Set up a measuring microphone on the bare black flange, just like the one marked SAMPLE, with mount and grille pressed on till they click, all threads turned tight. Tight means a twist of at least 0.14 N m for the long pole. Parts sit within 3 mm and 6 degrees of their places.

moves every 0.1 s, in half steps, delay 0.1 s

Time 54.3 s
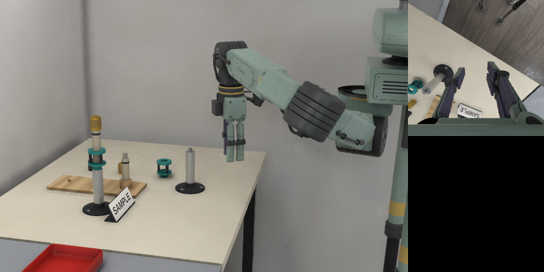C516 R515609597505600502537500407046e550562515

R485494529504464491500
R483494529506464490505
R484496527506464492500
R484496527507462494504e486500510
R483496529509462494500
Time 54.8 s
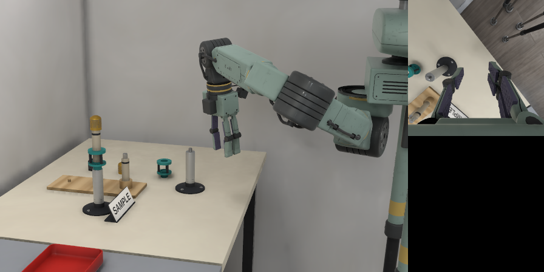C516 R511608604511599508563500422052e547559519

R481496530511464493500
R483498529509464494500e481522505
R483496529509462494505e478528504
R483498529509464494500e488514503
R483498529509464496504
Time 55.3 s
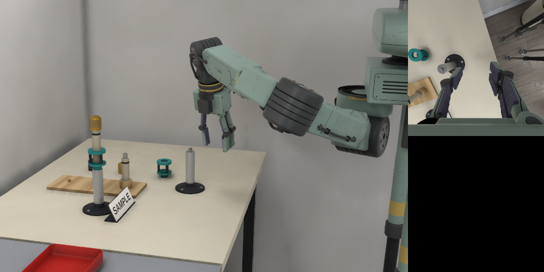C516 R507607612512597520586500449059e542563521

R483498529510462497500
R482498527512462497500
R482498527512464497500
R481500530512464499504
R481500530510464499500e501500498
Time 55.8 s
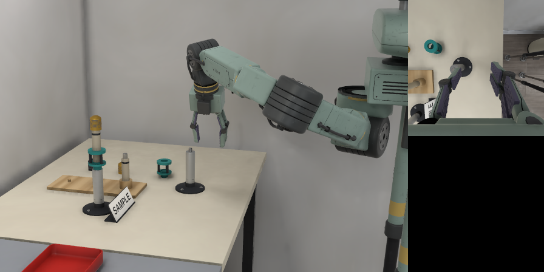C516 R502607620507594532598500480062e542562522

R480500528510462499504e493518496
R482500527511462501500e495516495
R480502528513462501500e503500497
R480502526511464501500e506488500
R480504526511464503504e502494501
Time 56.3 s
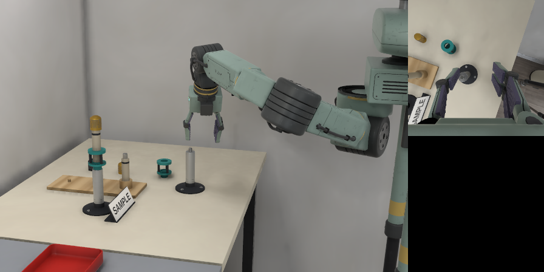C516 R497607628494591542599500515068e541563522

R480504528511464503500e501494502
R480504526509464504503e495496505
R480504526510464506500e491500506
R482508525510464506500e486510508
R480510526510462506500e482510511
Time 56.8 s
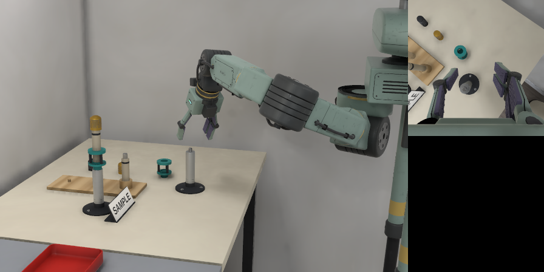C516 R491609635474586544586500550074e539562524

R480510526510462506500e477514514
R479510524508462508500e478500520
R481512521508462508500e475502525
R480514520508462508500e470510528
R480518520506464509500e469502533
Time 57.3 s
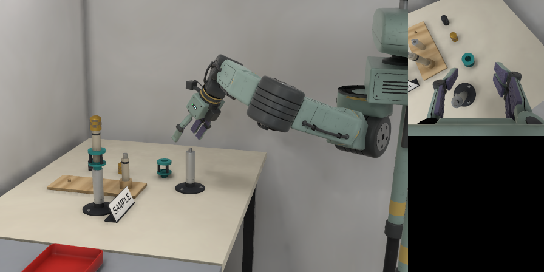C516 R486611641456581539566500575074e534563528

R480518518504464509500e466500538
R482520517504462509500e459518540
R483522513504462509500e458522546
R484526510504462509500e464508551
R486526508503464512500e468496554
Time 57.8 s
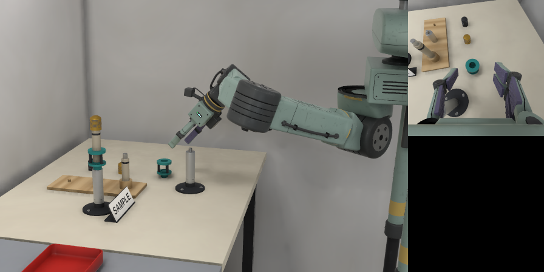C516 R481617645439575525537500593074e524566539

R485528506503466510500e470496553
R486528504502472508500
R488524501502480506500
R492518500499490504500
R494512500499496502500
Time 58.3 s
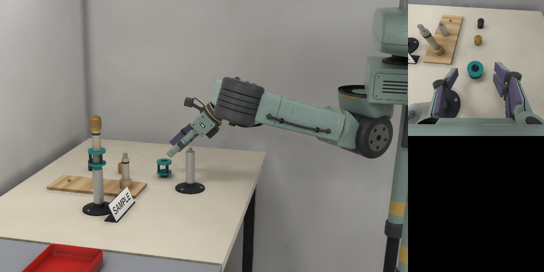C516 R477624647429570509513500599074e517567551

hold
R498502501
hold
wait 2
R496508501
R492520502500500500495
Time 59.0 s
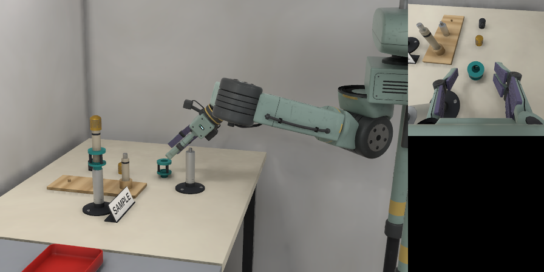C516 R476625647428569509512500599074e516568553

R486534502
R480544501500500500486
R478546502
R480542501500500500483
R486532502
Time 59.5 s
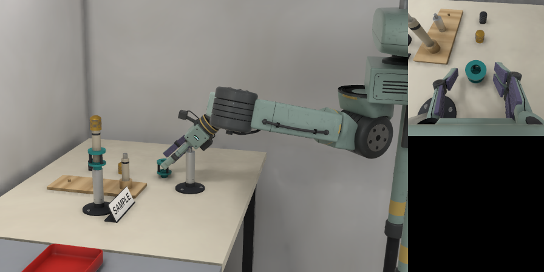C516 R472634647428569508512500599074e514573554

R490518501
R496508501
hold
hold
hold
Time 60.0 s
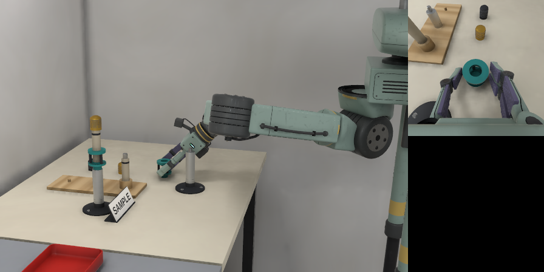C516 R470639648428569508512500599057e513576554

R500498500500500500473
hold
hold
hold
hold
hold
